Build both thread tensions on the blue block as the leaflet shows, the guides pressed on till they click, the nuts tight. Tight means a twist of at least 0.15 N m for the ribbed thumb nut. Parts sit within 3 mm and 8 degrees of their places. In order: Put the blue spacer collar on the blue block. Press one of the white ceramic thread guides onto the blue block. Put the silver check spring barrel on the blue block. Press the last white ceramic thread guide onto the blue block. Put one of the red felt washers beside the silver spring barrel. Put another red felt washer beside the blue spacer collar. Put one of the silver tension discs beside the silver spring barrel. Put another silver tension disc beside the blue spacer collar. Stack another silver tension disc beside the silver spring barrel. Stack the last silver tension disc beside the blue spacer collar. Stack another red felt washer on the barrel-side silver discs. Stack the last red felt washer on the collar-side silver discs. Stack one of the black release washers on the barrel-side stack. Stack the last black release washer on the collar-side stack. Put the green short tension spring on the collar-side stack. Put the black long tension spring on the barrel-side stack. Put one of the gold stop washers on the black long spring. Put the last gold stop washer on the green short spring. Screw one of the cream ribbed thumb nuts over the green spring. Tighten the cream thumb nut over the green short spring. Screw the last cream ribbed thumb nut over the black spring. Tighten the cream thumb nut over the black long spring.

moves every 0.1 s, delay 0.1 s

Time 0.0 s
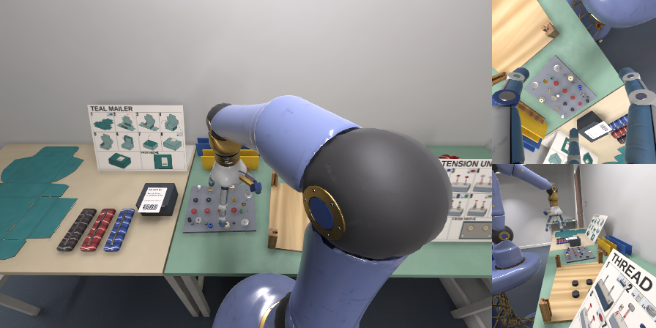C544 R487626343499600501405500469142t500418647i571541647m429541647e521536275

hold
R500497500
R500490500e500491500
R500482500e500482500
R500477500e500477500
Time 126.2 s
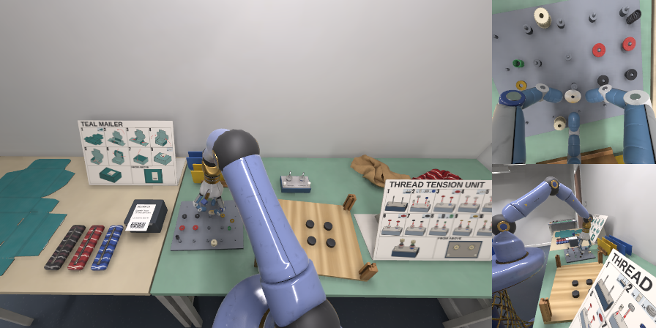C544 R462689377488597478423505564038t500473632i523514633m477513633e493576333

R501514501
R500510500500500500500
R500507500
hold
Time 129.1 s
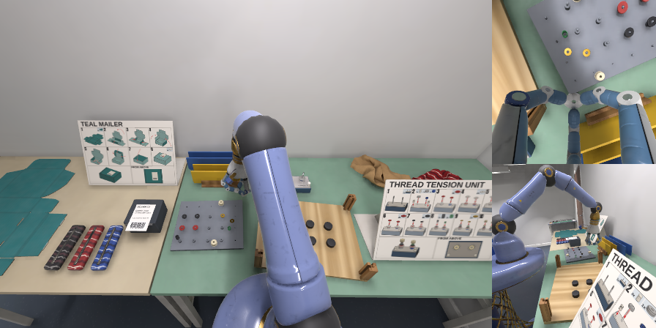C544 R491672389489598486441505581023t500479632i517509632m483510632e505566330

R552485521502511497500
R552487521502511497500
R552489521502511497500
R552491521502511497500
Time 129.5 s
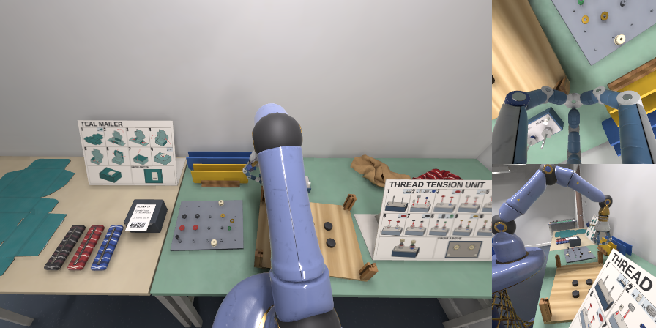C544 R513665398491599489456506589023t500479632i517509632m483510632e513566332

R552492521503511497500
R552494521503511497500
R553497521502511496500
R553499521502511496500
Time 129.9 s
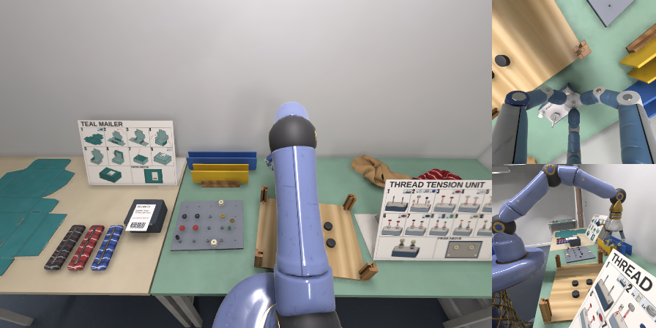C544 R535662406493600494471504596023t500479632i517509632m483510632e522570336

R552502521503511497500
R550505520503511497500
R541509517503511497500
R529511513503511497500i496498498m503497498
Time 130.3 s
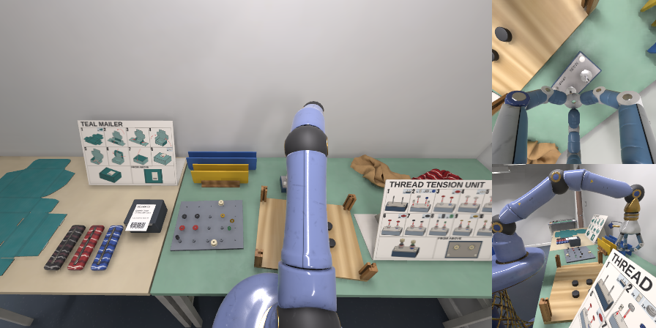C544 R557664415497600497487503599023t500479632i517509632m483510632e532580342

R515511507502509497500
R506511502502507498500
R501507500
hold
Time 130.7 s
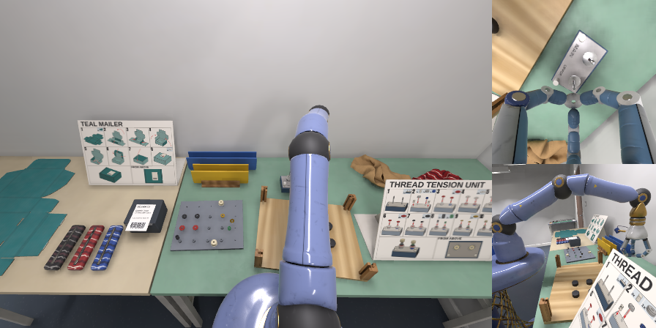C544 R563669417500600500499500600023t500479632i516509632m483509632e535586344

R499500500
hold
R500500500500501500500
hold
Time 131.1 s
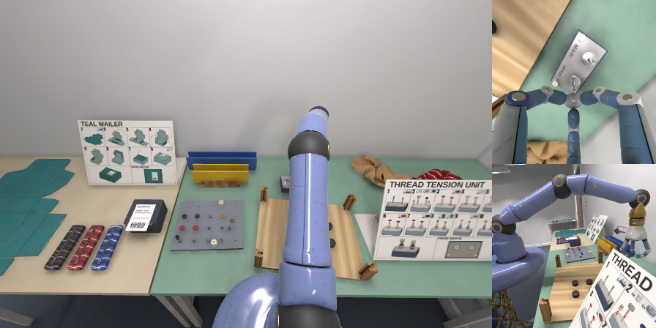C544 R563669417500600500499500600023t500479632i516509632m483509632e535585344

hold
hold
R499512499
R498523498
R499521499
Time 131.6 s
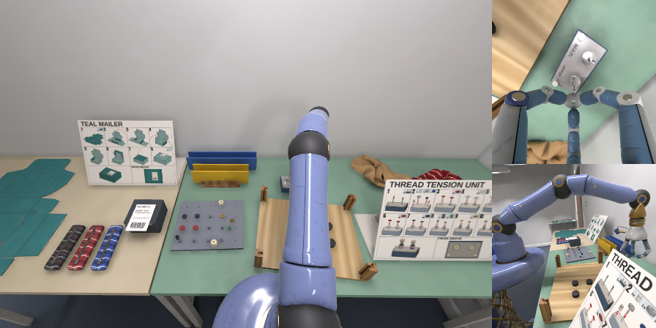C544 R563670418500600500500500600023t500479632i516509632m483509632e535586345

R501511501
R502505501
R501504501
R501503500
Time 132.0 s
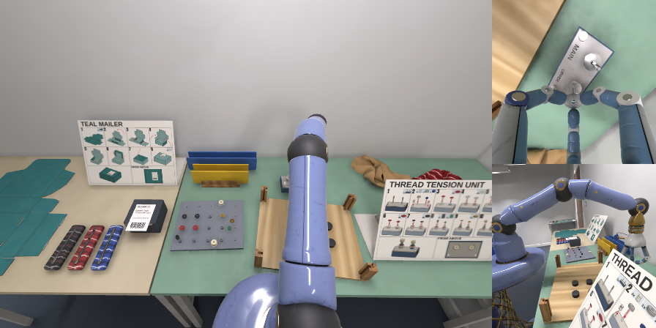C544 R563677417500600500500500600023t500479632i516509632m483509632e535589346

R501502500
hold
hold
R500500500
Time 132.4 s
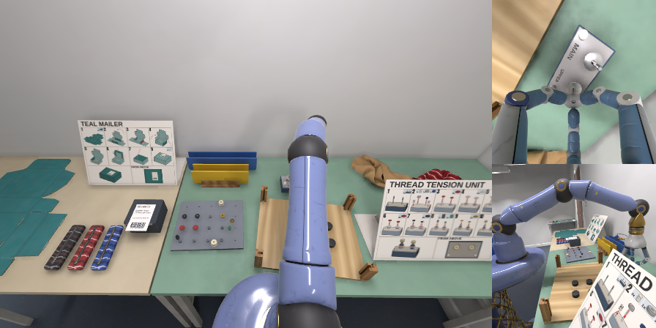C544 R563678418500600500500500600023t500479632i516509632m483509632e535590346

hold
R500501500
R500505500
R500511500
R500514500
R500515499
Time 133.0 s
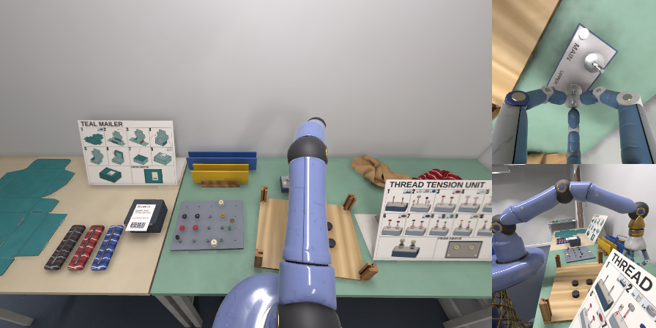C544 R563681418500600500500500600023t500479632i516509632m483509632e535591346

R500514499
R500516499t500501500i497498499
R500512500i499499500m501499500
Rt500499500i500500499m500501500
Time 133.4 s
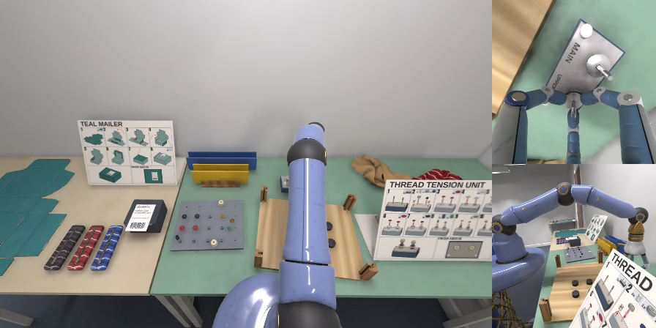C544 R563685417500600500500500600023t500479632i516509632m483509632e536593347

Rt500498500i501500500m498501500
Rt500497500i502501500m498501500
R500500500t500496500i505502500m496502500
Ri505503500m496503500
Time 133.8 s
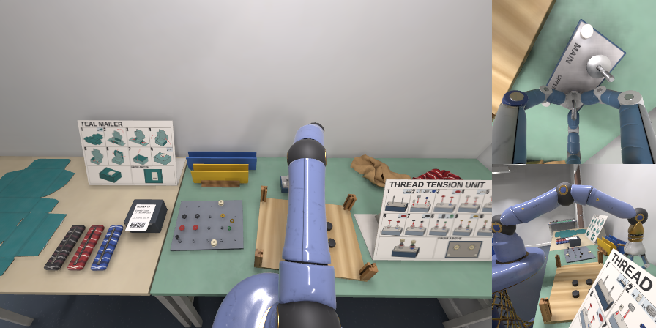C544 R563686417500600500500500600027t500477632i518510632m481510632e536593347

Rt500498501m496503501
Ri502502501
hold
Rt500499500
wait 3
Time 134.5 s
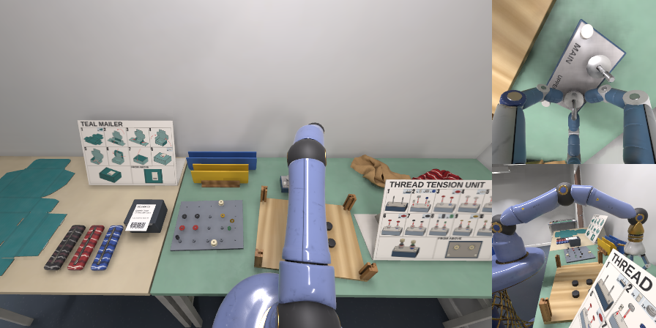C544 R563686417500600500500500600037t500474633i522513633m477513633e536593347

R500487500t500501500i499500500m501500500
R498474499t500503499i496498498m504498498e494486496
R489464495t500503500i498499500m502499500
R478463489t500501500i499499500m501499500
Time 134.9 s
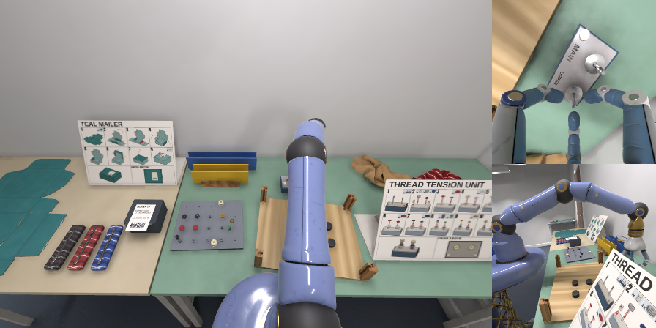C544 R562679417500600500500500600033t500475632i520512632m479512632e535590346

R467469482500499500500t500502499i497498499m503498499
R459479478499498500500t500499500i500499500m501500500
R453487476499497500500t500502500i497498499m503498499
R452492475t500501501i501500501m500500501
